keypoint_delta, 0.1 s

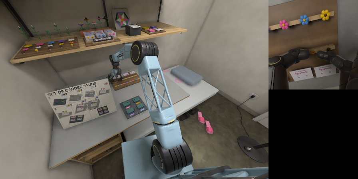R -200 692 799, -5 100 -2, -97 -5 -22, 15, tips 0 -20 158, 30 122 159, 0 18 160, -30 125 157. Base. Camera 1496, 0 72 69, 100 0 0

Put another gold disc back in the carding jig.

R500500500491499498509500502t500505500i500502498m500496500r500500500 B500500500
